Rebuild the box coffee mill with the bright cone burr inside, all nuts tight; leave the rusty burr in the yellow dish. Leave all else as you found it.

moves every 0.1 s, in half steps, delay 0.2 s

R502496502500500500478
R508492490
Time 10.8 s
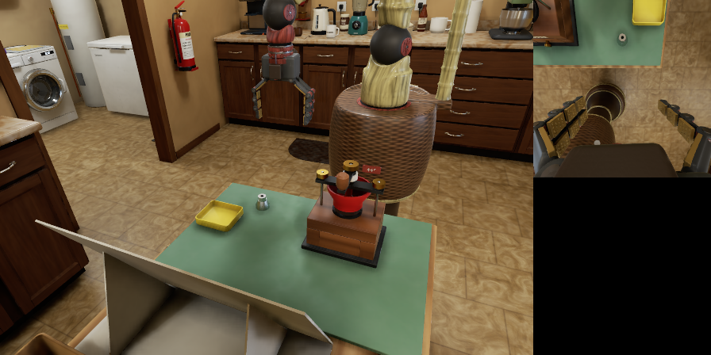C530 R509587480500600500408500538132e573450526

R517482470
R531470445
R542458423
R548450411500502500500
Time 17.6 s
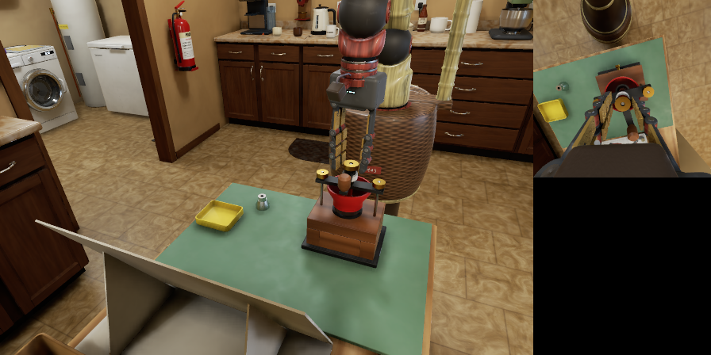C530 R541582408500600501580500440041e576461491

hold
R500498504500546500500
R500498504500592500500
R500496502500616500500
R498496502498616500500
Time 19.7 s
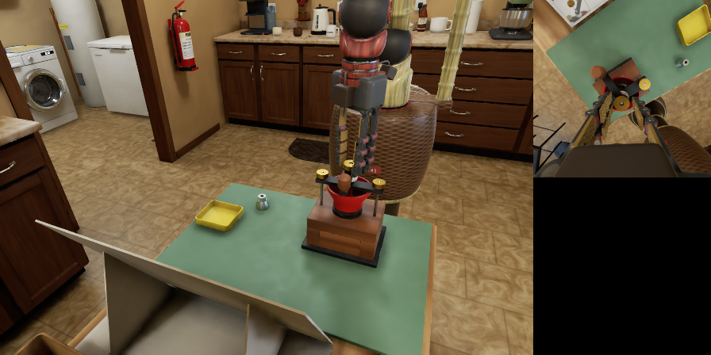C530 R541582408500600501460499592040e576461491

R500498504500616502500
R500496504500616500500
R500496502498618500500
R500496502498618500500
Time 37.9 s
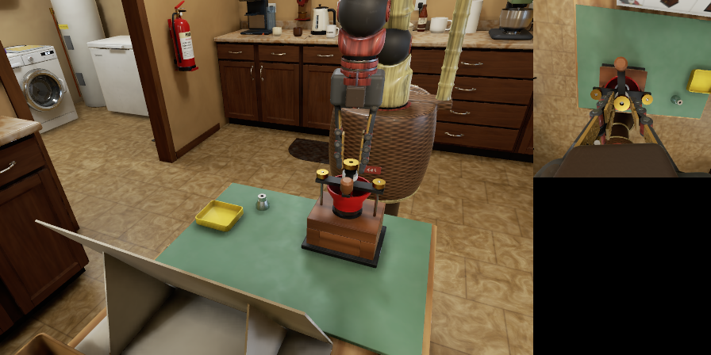C530 R541582408500600501400500498030e576461491

R502496502500384498500
R502496502500382498500
R502496502500382498500
R502496502500384498500
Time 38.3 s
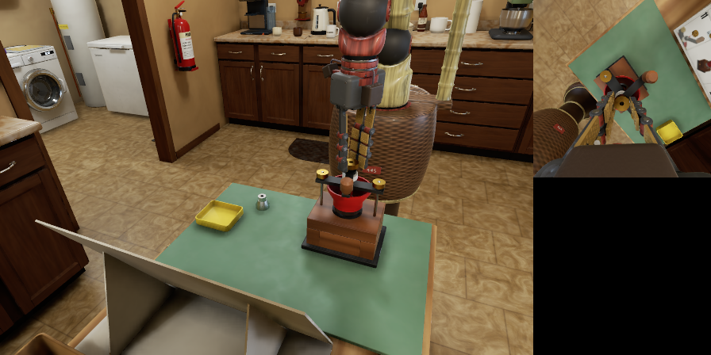C530 R541582408500600501427501432030e577461491

R502496502500384498500
R502496502500382498500
R502496502500382498500
R502496504500386500500
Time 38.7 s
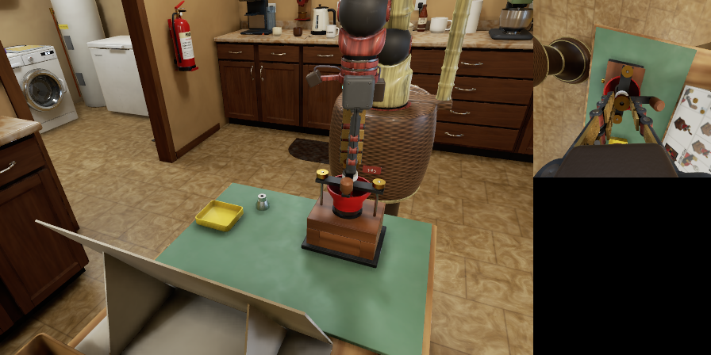C530 R541582407500600500502500400030e577461491

R502496504500398500500
R500496504500416500511
R500496504500440498500
R500496504500462498500
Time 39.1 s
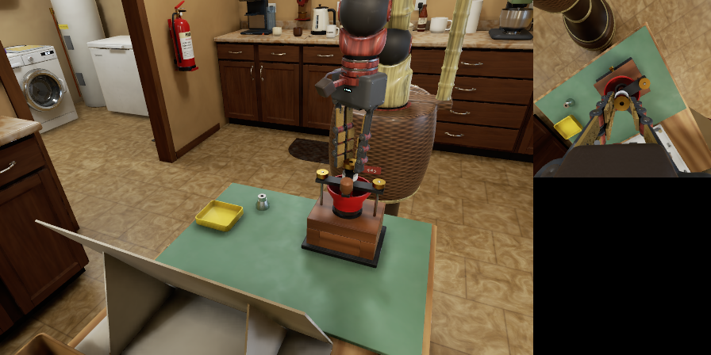C530 R541582407500600500568500426030e577461492

R500496504500482500500
hold
hold
R498498502500500500500
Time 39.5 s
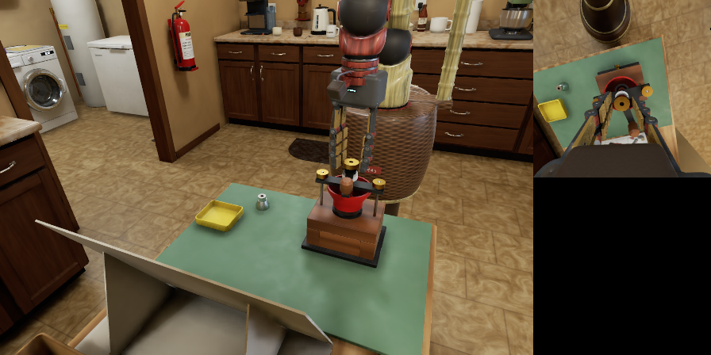C530 R541581408500600500580500439041e577461492

hold
hold
hold
R500496502500546500500
R500496502500592500500
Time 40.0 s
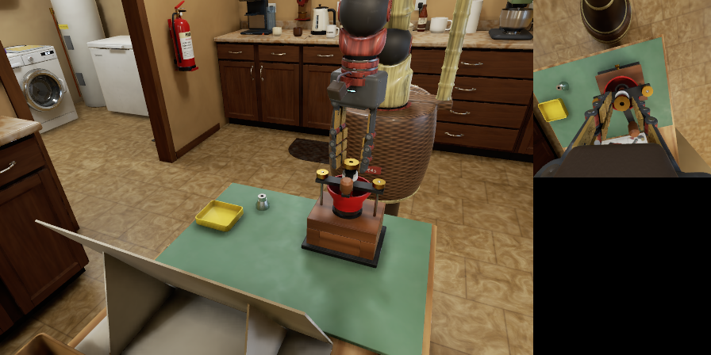C530 R541582407500600500580500440041e577461491

R500496502500616500500
R500498504500616500500
R500498504500616500500
R500496504500616502500
